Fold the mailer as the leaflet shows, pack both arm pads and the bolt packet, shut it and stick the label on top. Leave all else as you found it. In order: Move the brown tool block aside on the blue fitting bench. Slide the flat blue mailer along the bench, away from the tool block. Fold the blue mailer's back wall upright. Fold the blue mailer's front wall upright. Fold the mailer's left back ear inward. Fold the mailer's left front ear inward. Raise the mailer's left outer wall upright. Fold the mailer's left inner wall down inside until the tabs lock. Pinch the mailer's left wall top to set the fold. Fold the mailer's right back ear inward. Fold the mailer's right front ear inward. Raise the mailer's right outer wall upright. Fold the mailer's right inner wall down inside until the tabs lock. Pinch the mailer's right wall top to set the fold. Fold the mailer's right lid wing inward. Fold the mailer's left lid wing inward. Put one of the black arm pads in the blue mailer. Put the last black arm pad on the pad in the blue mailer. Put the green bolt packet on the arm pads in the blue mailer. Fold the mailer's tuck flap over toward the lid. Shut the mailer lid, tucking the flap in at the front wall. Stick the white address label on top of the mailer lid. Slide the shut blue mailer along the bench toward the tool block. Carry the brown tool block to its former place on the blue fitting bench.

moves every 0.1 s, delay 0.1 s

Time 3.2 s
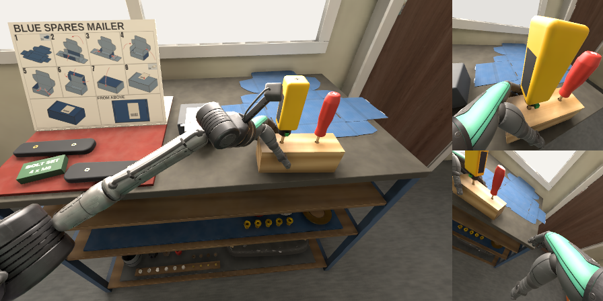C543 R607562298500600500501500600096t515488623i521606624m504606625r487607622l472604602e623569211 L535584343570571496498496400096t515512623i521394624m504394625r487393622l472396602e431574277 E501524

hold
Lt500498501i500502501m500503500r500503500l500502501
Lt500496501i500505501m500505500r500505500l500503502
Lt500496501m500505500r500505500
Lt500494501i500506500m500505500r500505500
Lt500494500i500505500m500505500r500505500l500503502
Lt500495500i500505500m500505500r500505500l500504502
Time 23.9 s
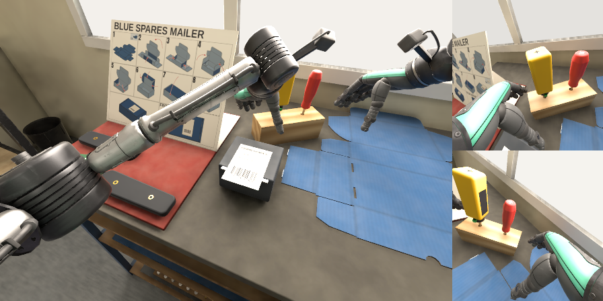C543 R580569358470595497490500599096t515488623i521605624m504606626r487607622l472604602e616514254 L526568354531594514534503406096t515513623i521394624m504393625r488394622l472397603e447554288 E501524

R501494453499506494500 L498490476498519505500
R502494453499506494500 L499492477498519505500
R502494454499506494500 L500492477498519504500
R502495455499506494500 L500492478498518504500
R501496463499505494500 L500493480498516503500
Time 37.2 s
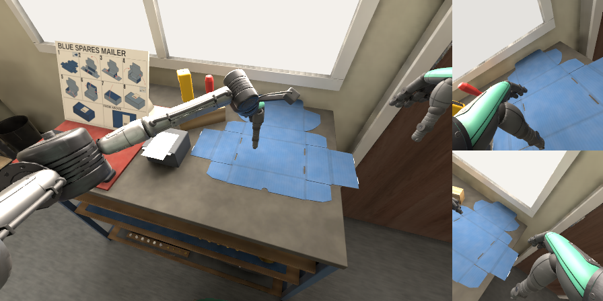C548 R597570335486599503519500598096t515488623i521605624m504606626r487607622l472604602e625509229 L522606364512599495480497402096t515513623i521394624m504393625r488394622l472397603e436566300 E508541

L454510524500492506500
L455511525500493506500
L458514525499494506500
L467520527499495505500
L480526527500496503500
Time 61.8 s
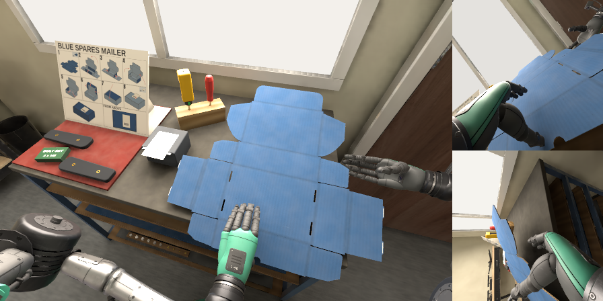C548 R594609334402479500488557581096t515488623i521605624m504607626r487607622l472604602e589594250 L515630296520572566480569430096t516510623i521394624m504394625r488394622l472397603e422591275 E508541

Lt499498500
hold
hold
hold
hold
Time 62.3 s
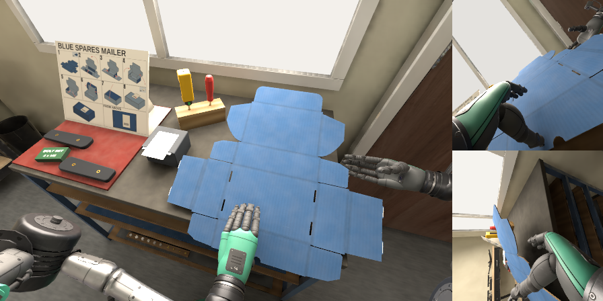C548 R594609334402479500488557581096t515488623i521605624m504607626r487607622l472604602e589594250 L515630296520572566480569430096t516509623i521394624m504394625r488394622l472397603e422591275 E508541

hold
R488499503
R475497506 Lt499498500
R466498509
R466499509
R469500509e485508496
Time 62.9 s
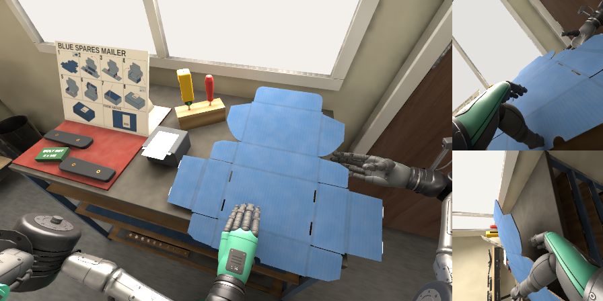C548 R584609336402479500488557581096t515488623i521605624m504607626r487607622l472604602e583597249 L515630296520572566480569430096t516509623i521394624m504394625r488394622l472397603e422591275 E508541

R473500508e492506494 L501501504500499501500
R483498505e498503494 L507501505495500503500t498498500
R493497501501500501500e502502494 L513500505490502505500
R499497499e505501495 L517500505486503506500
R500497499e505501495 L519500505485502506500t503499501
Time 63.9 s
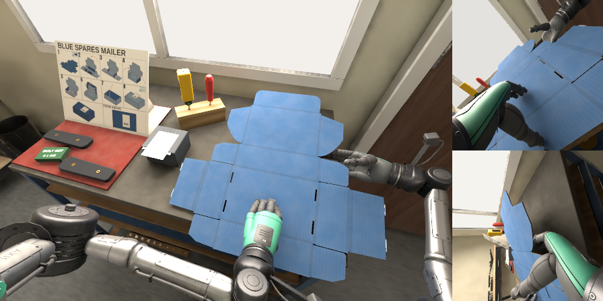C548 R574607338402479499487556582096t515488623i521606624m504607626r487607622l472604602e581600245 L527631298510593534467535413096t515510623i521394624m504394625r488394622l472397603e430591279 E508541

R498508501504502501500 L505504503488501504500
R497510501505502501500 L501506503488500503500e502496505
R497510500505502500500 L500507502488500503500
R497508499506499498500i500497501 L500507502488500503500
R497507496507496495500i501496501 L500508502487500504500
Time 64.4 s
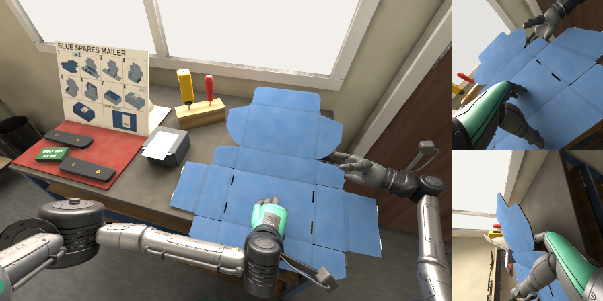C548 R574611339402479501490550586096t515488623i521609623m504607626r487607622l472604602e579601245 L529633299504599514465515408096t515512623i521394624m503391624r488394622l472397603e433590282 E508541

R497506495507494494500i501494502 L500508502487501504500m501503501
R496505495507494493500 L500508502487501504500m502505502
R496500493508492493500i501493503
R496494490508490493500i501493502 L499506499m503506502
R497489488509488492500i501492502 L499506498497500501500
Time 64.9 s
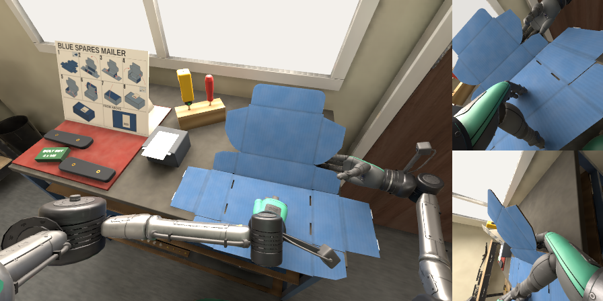C548 R572614335401490489486541590096t515488623i521608623m504607626r487607622l472604602e581600246 L530634300500600499464499407096t515512623i521394624m503392624r488394622l472397603e435589283 E508541

R497488486510486492500i501492502 Lm502505502
R497489486511486492500i501491503
R497491486511486493500i501490503
R496493485512486494500i501490503 Lm500502502
R496495484513486495500i501493501e508496500
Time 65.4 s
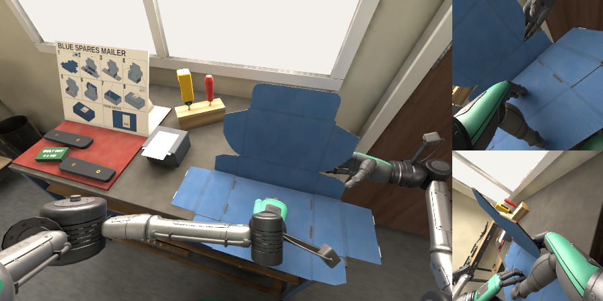C548 R571610327406508466470527591096t515488623i521600626m504607626r487607622l472604602e584598247 L530634300500600498464498407096t515512623i521394624m505395625r488394622l472397603e435589283 E508541

R496498484513486495500i501495501e512496497
R496500485513486496500e514495497 Lm500501501
R496501486513487496500i500495501e513495497
R496501487513487496500i500495501e512494497 Lm500501501
R496503487513487496500i500496501e512493498
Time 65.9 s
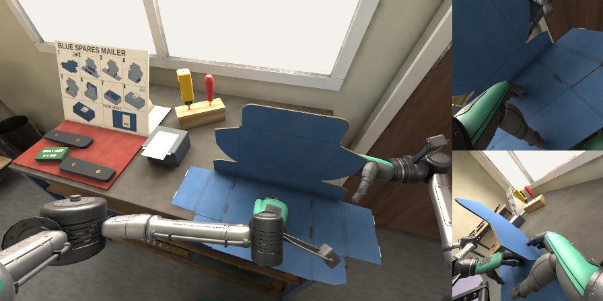C548 R569610319418526449450509586096t515488623i521596627m504607626r487607622l472604602e590596246 L530634299500600498464498407096t515512623i521394624m505395626r488394622l472397603e435589283 E508541

R496505487513487496500e512493498
R496506488513487496500i500498501e512493498 Lm499500500
R496506489513487495500i499500500e513494497
R496507490513488493500i500502499e513494496
R496507491512490492500i500504499e509496494 L498505500m500500501
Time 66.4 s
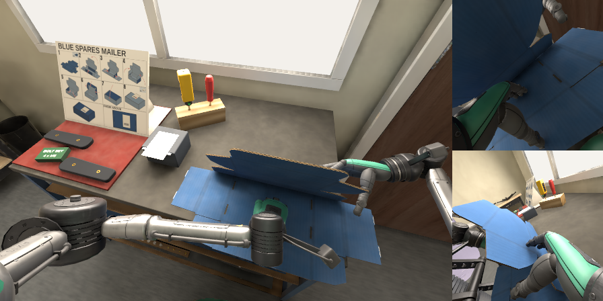C548 R568613313434546441432495573096t515488623i521594627m504607626r487607622l472604602e596592245 L530634299500600498464498407096t515512623i521394624m504394625r488394622l472397603e435589283 E508541

R497506493511492492500
R498504496509494492500i500503499
R504496506507498491500i499501499
R512488518505503490500
R518485529503508490500
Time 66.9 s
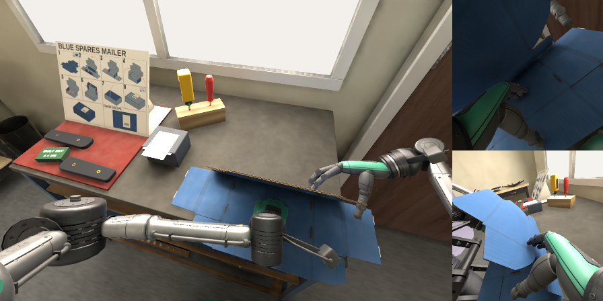C548 R569614312448565444424495565096t515488623i521601625m504607626r487607622l472604602e600591243 L530634299500600498464498407096t515512623i521394624m504394625r488394622l472397603e435589283 E508541

R520490533501510493500i500498501
R519499532499513498500i500497501
R516509528497515502500i500496501
R513516523496516505500i500495501
R512519519496516507500i500495501 Lm499500500
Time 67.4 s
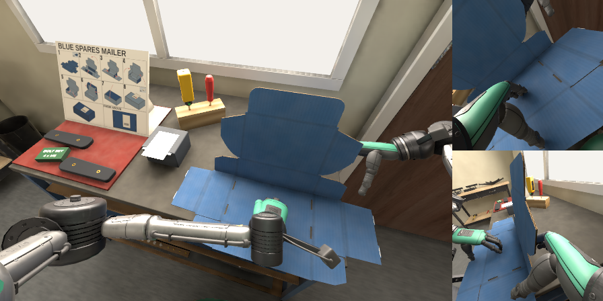C548 R578613328441567455440500580096t515488623i520598626m504607626r487607622l472604602e601585251 L530634299500600498464498407096t515512623i521394624m504394625r488394622l472397603e435589283 E508541

R510518515496514506500i500495501
R507515511497512505500i501505499
R504509507498507503500i501509498
Ri501510498
Ri500506498 Lm499500501
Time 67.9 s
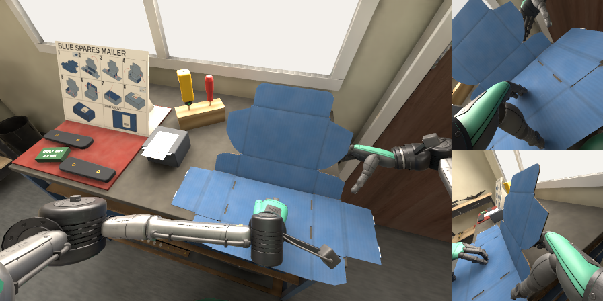C548 R581620334427559464456500590096t515488623i521602625m504607626r487607622l472604602e599586253 L530634299500600498464498407096t515512623i521394624m504394625r488394622l472397603e435589283 E508541

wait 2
Ri500503499
Ri500505498
R500500501i500505498 Lm500500502
Ri500503499
Lm500499501
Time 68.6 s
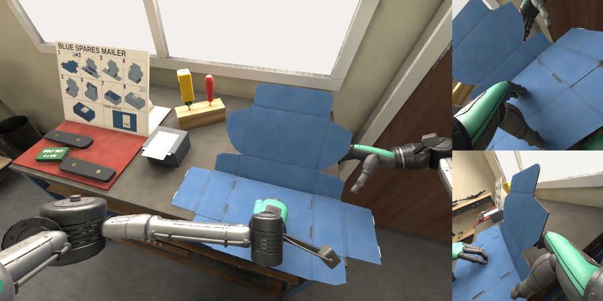C548 R581620334427559464456500590096t515488623i521603625m504607626r487607622l472604602e599586253 L530634299500600498464498407096t515512623i521394624m504394625r488394622l472397603e435589283 E508541

Ri500502499
hold
hold
hold
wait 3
L502497500498500501500
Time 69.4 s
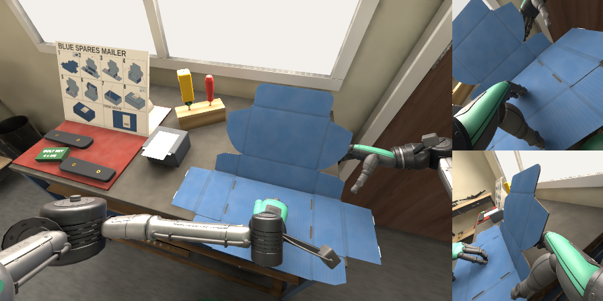C548 R581620334427559464456500590096t515488623i521606624m504607626r487607622l472604602e599586253 L530634299500600498464498407096t515512623i521394624m504394626r488394622l472397603e435589283 E508541

L504490497498501501500
L496488487500507500500
L485492476502513499500m500501499e476493501
L478501475504516497500
R499498498 L480509480507514496500
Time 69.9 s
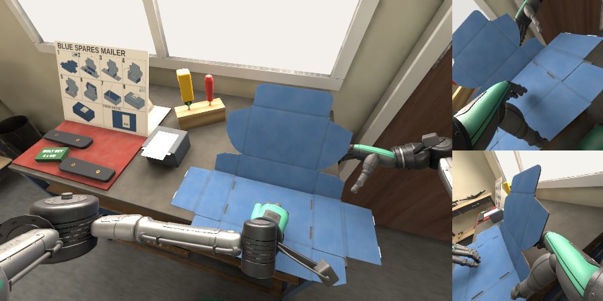C548 R581620334427559464456500590096t515488623i521606624m504607626r487607622l472604602e598586253 L527630293500600499453500412096t515512623i521394624m504394626r488394622l472397603e431588283 E508541

R498493493502495498500 L488517487510508494500
R496487487503490495500 L495520492512503492500
R495483482504487493500 L497520495513501490500
R493482479504486493500 L497517496514500490500
R490484477505485494500 L498514497513500491500
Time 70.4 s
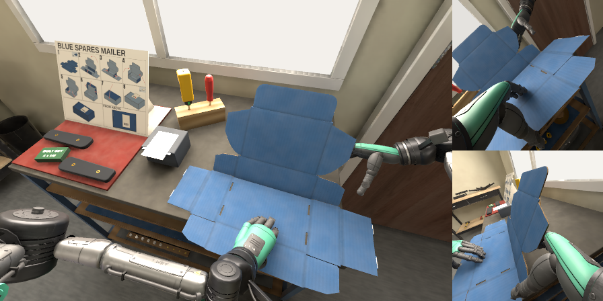C548 R580615328437566458444500583096t515488623i521606624m504607626r487607622l472604602e600586250 L523638288514597519445524420096t515512623i521394624m504392625r488394622l472397603e419588277 E508541

R487487477505485495500 L499513498511500492500
R485495474504486497500 L499512499509500493500m501503501
R484502471504488500500i501500500 L499511499507500495500e499503494
R485510471503492504500 L499509500504500497500m501505502e501502498
R487515474503495505500 L500506500i500503501e502501500
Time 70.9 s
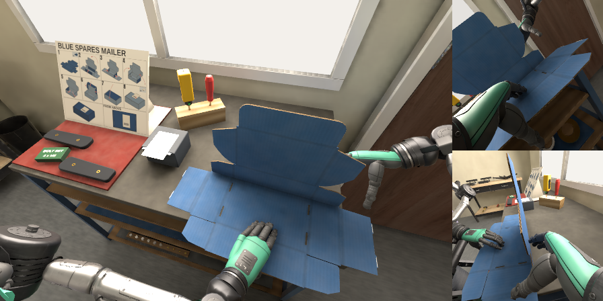C548 R573612314452573451426497567096t515488623i520606624m504607626r487607622l472604602e603588243 L523643288526589538449546427096t515512623i521392623m504390624r488393622l472397603e416591270 E508541

R489517479504498504500i501499500 Lm501506502
R490516483507499501500 Li501504502m501507502
R491516486508500499500i501497501 Lm501508502
R492514488508500498500i501494502 Li501505502m501509502
R495509493505500499500i500492503 Lm501509502
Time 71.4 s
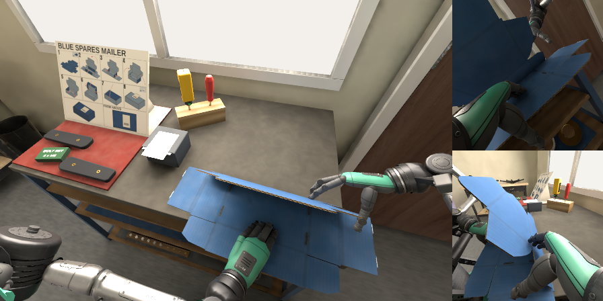C548 R568620305451576458425488565096t515488623i522606624m504607626r487607622l472604602e602593231 L523643288528588539450548428096t515512623i521393624m504391625r488393622l472397603e416591270 E508541

Ri499492503 Li500505502m501509502
Lm501510502
Ri499496501
Ri499497500 Lm501510502
Ri499499500 Lm501511502
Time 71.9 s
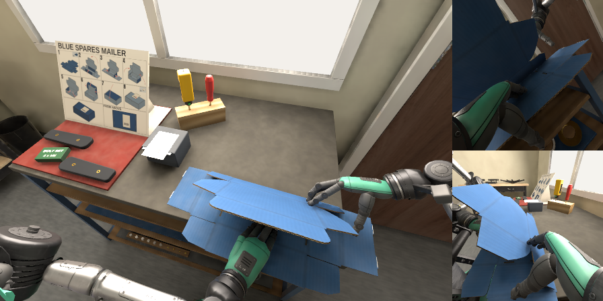C548 R567622304451578460425486564096t515488623i522600626m504607626r487607622l472604602e601594227 L523643288528588539450548428096t515512623i521394624m504392625r488393622l472397603e416591270 E508541

hold
Ri499498500
Rt500502501i499498501m500499500
R496501496500504502500t500512502i500493501m500494500r500494500l500496502 Lm501511502
R490502491500510505500t500517502i500489500m500488500r500488500l501491504 Lm501512501
R489503491499512508500i501493499m500489499r500489500
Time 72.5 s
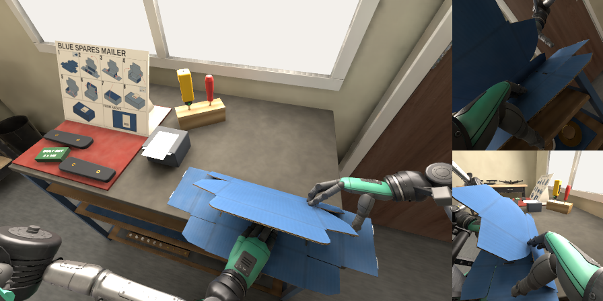C548 R566622303449577462428484567090t515495625i520597627m504603626r487603622l472602604e601594226 L523642288528588539450548428096t515512623i521394624m504392625r488393622l472397603e416591270 E508541

R495502497499509509500t500510499i501496498m500489499r500489500l500496502
R500502503500507510500t500509499i501493499m500488500r500488500l500495503
R502503506500507510500t500511500i500488500m500487501r500489500l500490503 Lm500511502
R502503506499507510500t500513500i500487500m500500501r500488500l500485502
R502503505499507509500t500511500i500488500m500504500r500488500l500485501 Lm500511502
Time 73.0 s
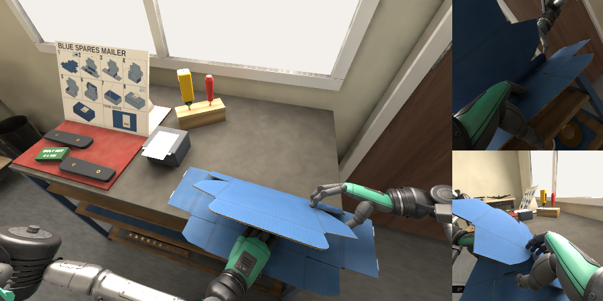C548 R564623304431567472443474578056t515514624i521584625m504586626r487584622l472588609e596598219 L523642288528588539450548428096t515512623i521395624m504393625r488393622l472397603e416591270 E508541

R502503506500507509500t500504500i500499500m500501500r500492500l500493500
R501503506500507509500t500501499i500498499m500494499r500499500l501500500 Li500503501
R502503506499507509500i499500500r500503500l500502500
R502503506499507509500t500503499i500496500m500493499r500499500l500499500
R501504507500506507500r500498500l500497500 Li500502501
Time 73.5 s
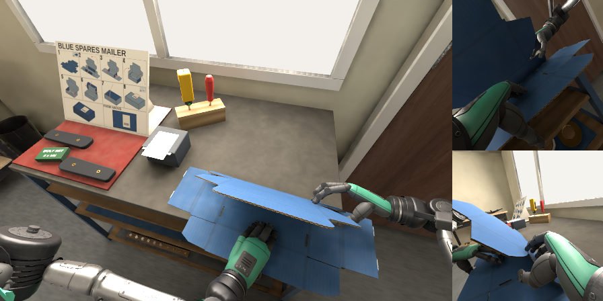C548 R564623307418554481458466584046t515521624i521579625m504584625r487578622l473580609e591601218 L523642288528588539450548428096t515512623i521395624m504393625r488393622l472397603e416591270 E508541

R500504507500503505500t500503500i500495500m500496500r500498500l500497500
R500504507500501503500t500503500i500496500m500497500r500498499l500497500 Lm500512502
R500505507499501502500t500503500i500496499m500497500l500497500
R501505507i500496499m500497500r500499500
R501505507500501501500t500503500i500496500l500498500 Li500501500
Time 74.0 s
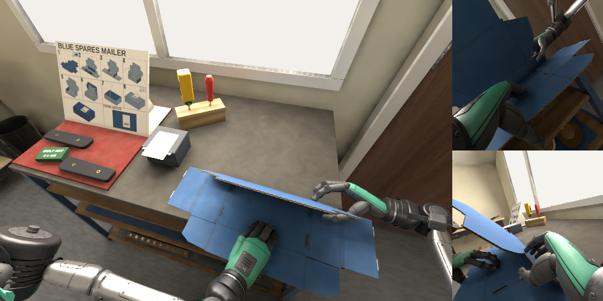C548 R564625310413547485465463586036t515525623i521574625m504578625r487574621l473575609e589602220 L523642288528588539450548428096t515512623i521396625m504394625r488393622l472397603e416591270 E508541

R501505507500501502500m500498500l500498500
R500505507t500502500i500497500m500498500r500499500l500498500
R500505507499500501500t500502499i499496499m500497500l500497500 Li500499500m500511502
R500505507499500501500t500503499
R500504507499497499500t500502500r500499500
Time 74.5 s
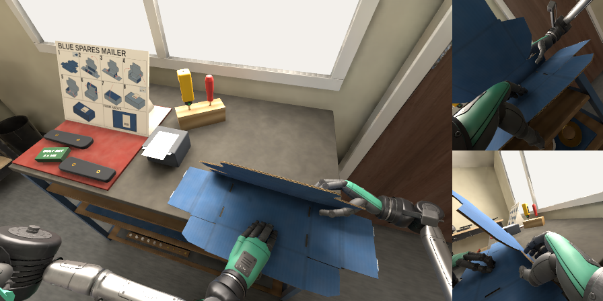C548 R565628314412545485467463587029t516528623i521571625m504574625r487573622l472571609e588602225 L523642288528588539450548428096t515512623i521396625m504394625r488393622l472397603e416591270 E508541

R501501508499491495500i500497500 Li500499500
R501499508499486491500l500499500 Lm500511502
R500499508499484490500t499501500i500497500m500499500r500499500 L499506502497499502500
R499499507499484489500t499502500i500496500l500498500
R499498506499484488500m500498500
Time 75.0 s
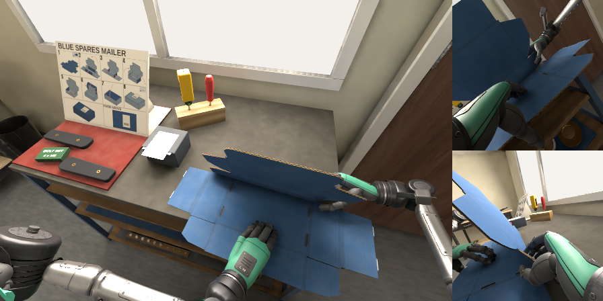C548 R565628317422554469447469579027t515530623i521570625m504573625r487572622l472570609e591599235 L523642288528588539450548428096t515512623i521394624m504394625r488393622l472397603e416591270 E508541

R499498506500485488500t500502500r500499500
R499498506501485488500t500499500i500498499m500500501
R499498505501485488500t500499500i500497499m500499500l500499500
R498498505500484487500i500497500m500499500l500498500
R497498505501484488500i500497500
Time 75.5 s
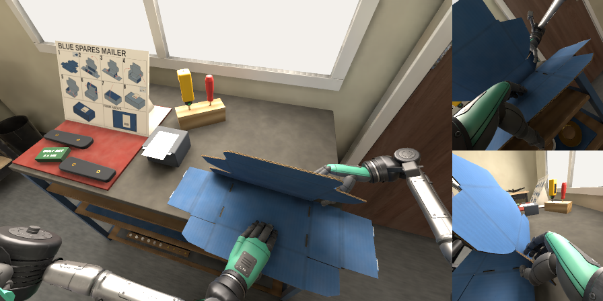C548 R566627319446568451423483561025t515530623i521569625m504571625r487571622l472568609e594592249 L523642288528588539450548428096t515512623i521394624m504394625r488393622l472397603e416591270 E508541

R495497506503484488500t500499500i500498500
R493498506504484488500t500498501i500499500
R492498507504484488500m500501500
R490498507503484489500
R487497508503483490500t500499500 Lm500510501
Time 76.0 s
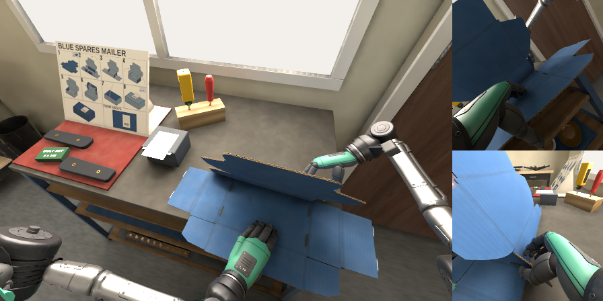C548 R564626322477579444407499536026t515527624i521566625m504571625r487571622l472567609e592586260 L523642288528588540450548428096t515512623i521394624m504394625r488393622l472397603e416591270 E508541

R484497508503482491500i500503501
R483497509503482491500e489484523
R483498508502482490500e489482522
R483498508502482490500
R488495504504489494500 Lm500510502
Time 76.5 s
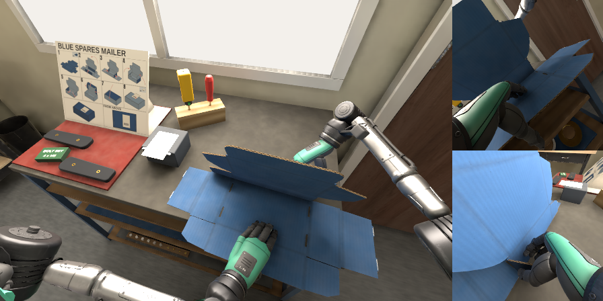C548 R558625326510583445401515506030t515523625i521565625m504572625r487571622l472567609e586579271 L523642288528588539450548428096t515512623i521394624m504394625r488393622l472397603e416591270 E508541

R497492497505499499500e515500492
R506490491506505502500e528504480
R509489488506507503500e528505477
R509487489506508503500
R509484490506509503500 Lm500510503
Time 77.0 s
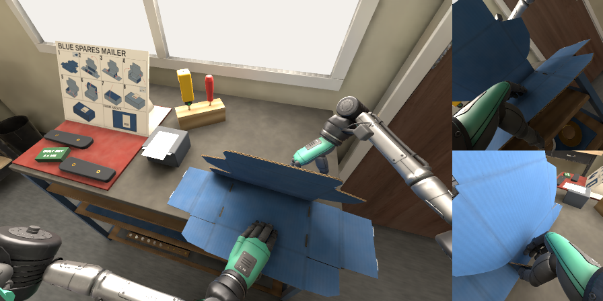C548 R558621323511588453402516508030t514525624i521568625m504572625r487571622l472567609e592578268 L523642288528588539450548428096t515512623i521394624m504394625r488393622l472397603e416591270 E508541

R508482492506509503500
R509481492506509503500
R510485497505508503500t500498500i500502500m500498500r500499500l500506500 Li500501500
R511490505505506502500
R511494510505505501500i501502500 L499506502
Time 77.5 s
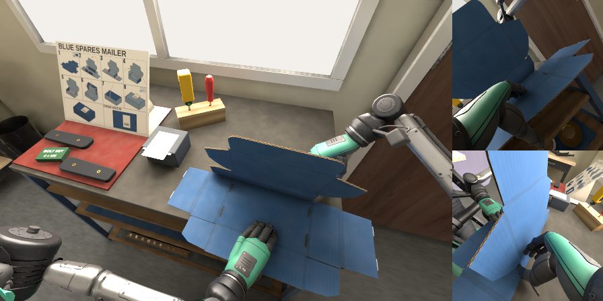C548 R563612321500593463404510525029t515525624i521569625m504571625r487571622l472570609e603579256 L523642288528588539450548428096t515512623i521394624m504393626r488393622l472397603e416591270 E508541

R512496512505504501500
R512498512504504501500 Li499502501
R512499512504503500500 Li499504501m499511502
R511501511504502500500
R511502510504502500500 Li500505501m500511501
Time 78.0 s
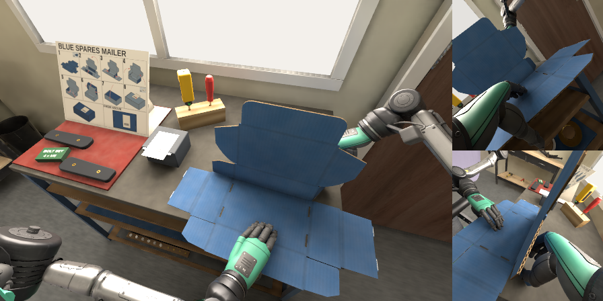C548 R568611326497596471405507532031t515524624i521571626m504570625r487570621l472572609e605578255 L523642288528588539450548428096t515512623i520395624m504394626r488393622l472397603e416591270 E508541

R515502508504503500500 Li500506502
R521501505505504500500
R531501500506504500500 Li500507502
R541500495507504500500 Li500508502
R545498491507505500500 L494501500497501503500
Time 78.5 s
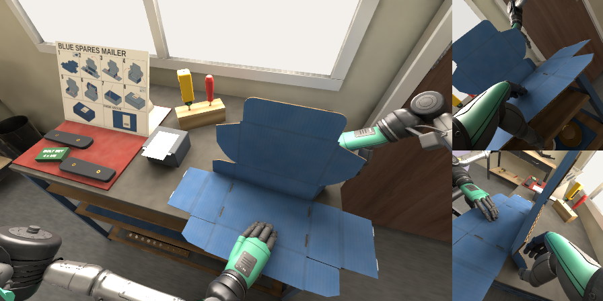C548 R580611329495598480407503538031t515524624i522571626m504570625r487570621l472572609e608577252 L523642288528588539450548428096t515512623i521397625m504394625r488393622l472397603e416591270 E508541

R543497488508505499500 L486492498496504503500i500508502m500509502
R535496487507504498500 L484482497494504505500i500508502m500508501
R524495487505504498500 L490474497491502506500i500506501m500503500
R513496490503504499500 L494468500490502507500i500495499m500494499e495484516
L493467503490504508500i500490498m500491499
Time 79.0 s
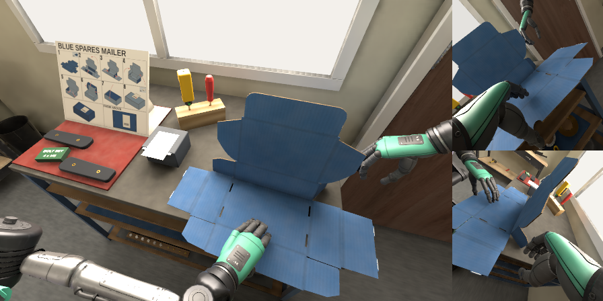C548 R598610323496600492411500546031t515524624i522570626m504570625r487570621l472572609e617574239 L518634286524592530444538427093t515512623i521406627m504403626r488393622l472397603e410586272 E508541

L491469513492509508500i500490498
L492473525494513506500
L492477530495514504500
L489480527496513503500
L490486518497509502500
